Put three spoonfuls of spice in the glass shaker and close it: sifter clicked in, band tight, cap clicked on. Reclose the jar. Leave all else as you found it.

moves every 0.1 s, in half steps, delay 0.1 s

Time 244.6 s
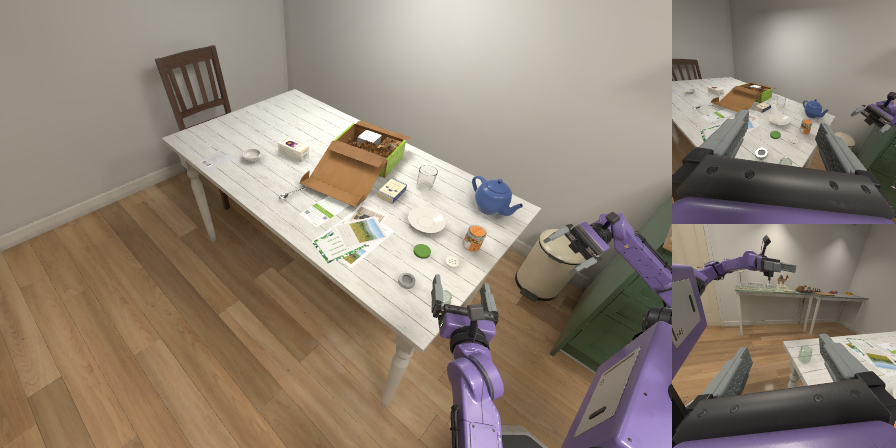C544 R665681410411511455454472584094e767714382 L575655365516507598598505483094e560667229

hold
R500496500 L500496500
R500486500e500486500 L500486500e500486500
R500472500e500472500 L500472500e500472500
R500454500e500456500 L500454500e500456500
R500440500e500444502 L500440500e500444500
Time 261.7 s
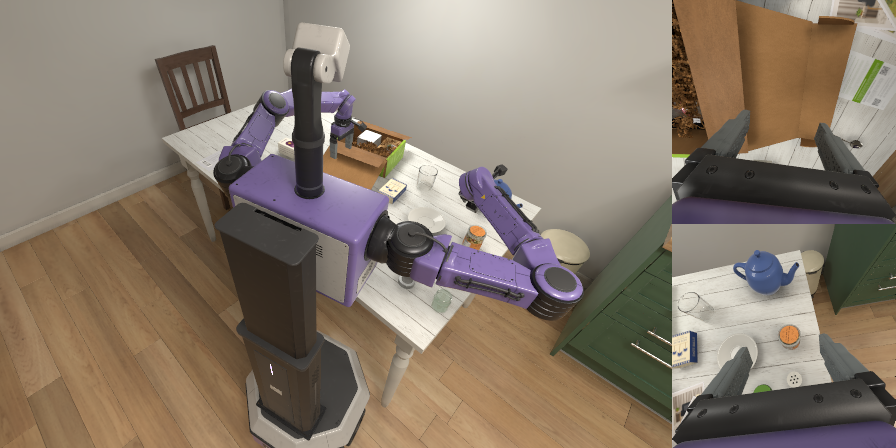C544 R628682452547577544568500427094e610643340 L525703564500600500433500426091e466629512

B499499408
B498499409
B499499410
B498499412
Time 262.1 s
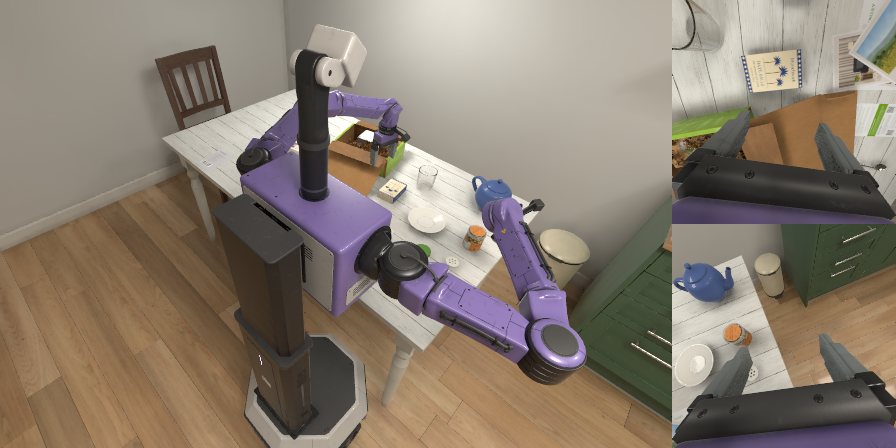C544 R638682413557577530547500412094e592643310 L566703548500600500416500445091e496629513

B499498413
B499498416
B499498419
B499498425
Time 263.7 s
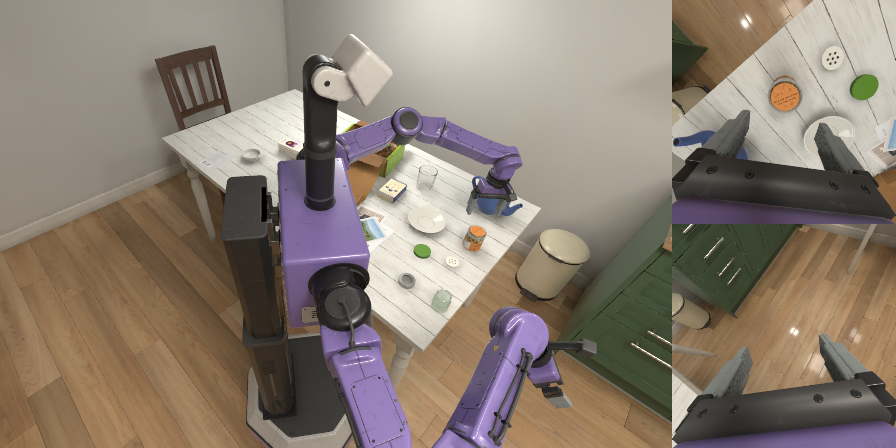C544 R622682324564577493490500401094e531643266 L638703477500600500400500502091e557629489

hold
L501508496 B500500500
L499518494
L499538485
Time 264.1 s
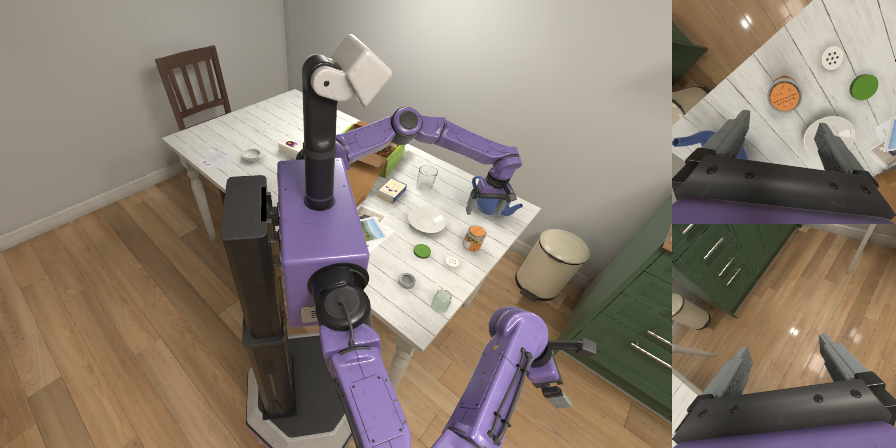C544 R622682324564577493490500401094e530643266 L638703476500600500400500502091e557629489

L502550482
L502552482
L503542486500498500500
L500526492
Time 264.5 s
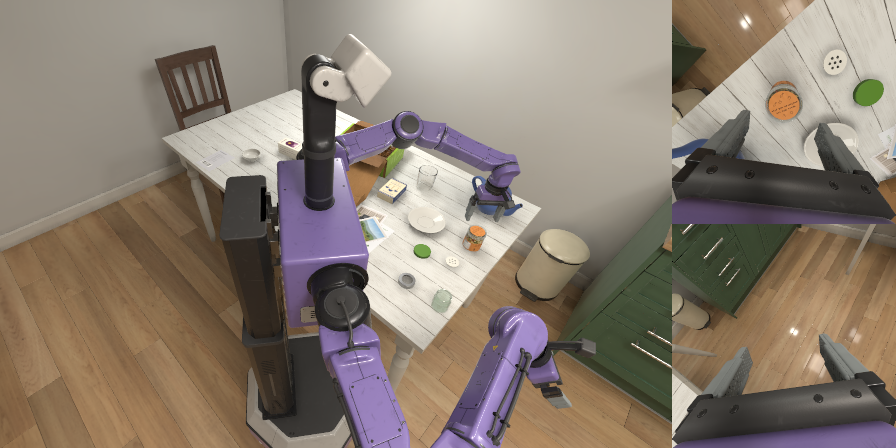C544 R622682324564577493489500401094e530643266 L638710474500600500400500502091e558633487

L499514496
hold
hold
hold
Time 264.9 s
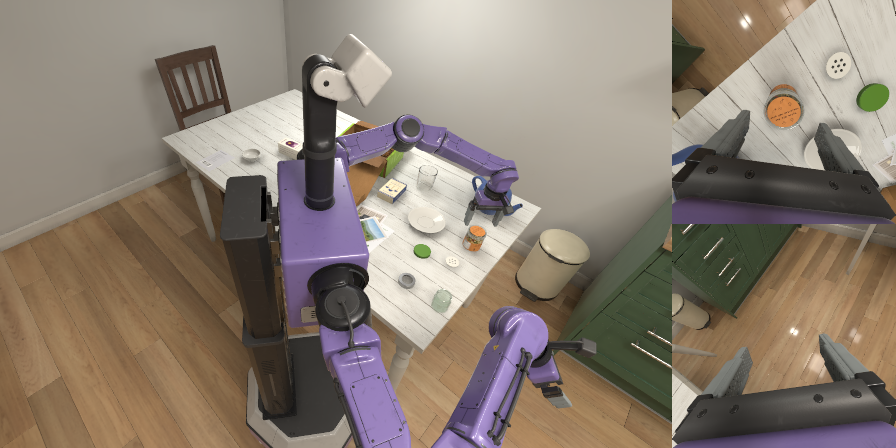C544 R622682324564577493490500401094e531643266 L638713473500600500400500501091e559634487

L501510496
L501524494
L502542492500498498500
L501552494
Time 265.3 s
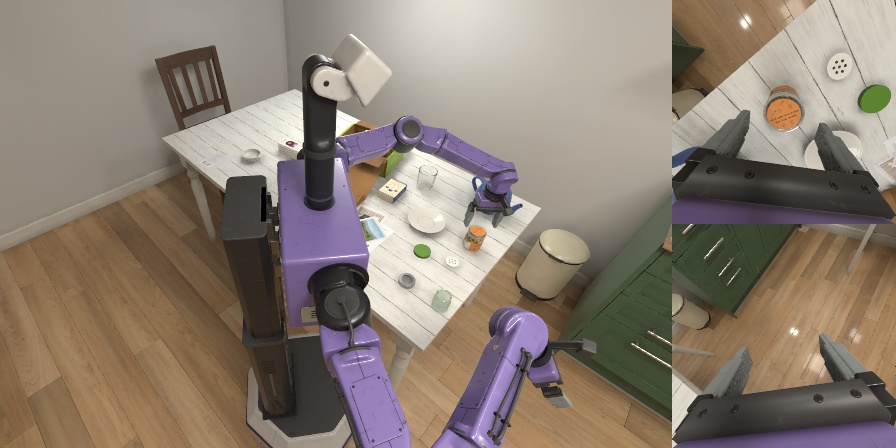C544 R622682324564577493490500401094e531643266 L638715472500600500400500501091e559635486

L501554496
L500546498
L498532500
hold
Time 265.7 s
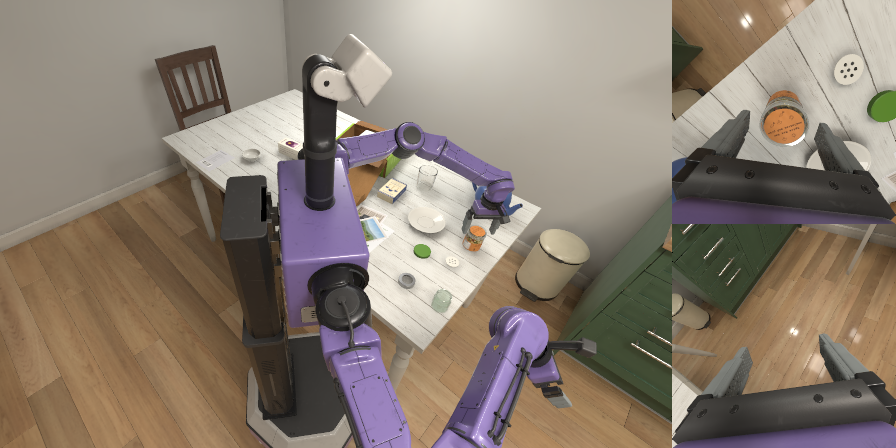C544 R622682324564577493490500401094e531643266 L638723472500600500400500500091e560640485

hold
hold
hold
L500500500500500500462
hold
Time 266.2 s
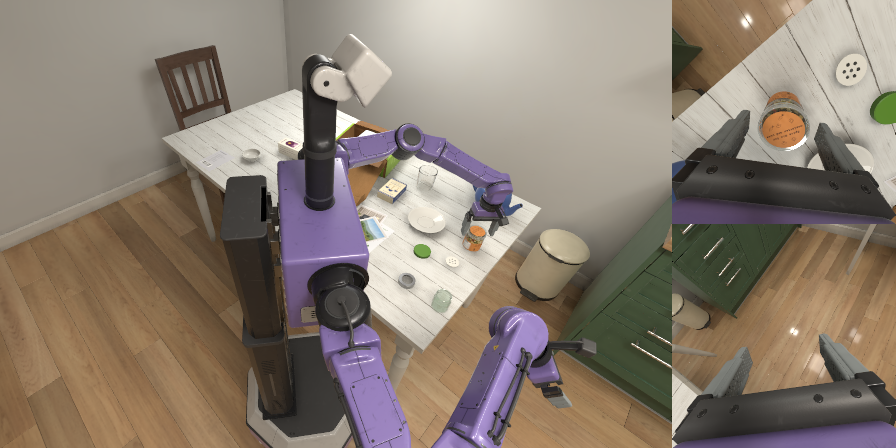C544 R622682324564577493490500401094e531643266 L638724472501600500400501500091e560640486

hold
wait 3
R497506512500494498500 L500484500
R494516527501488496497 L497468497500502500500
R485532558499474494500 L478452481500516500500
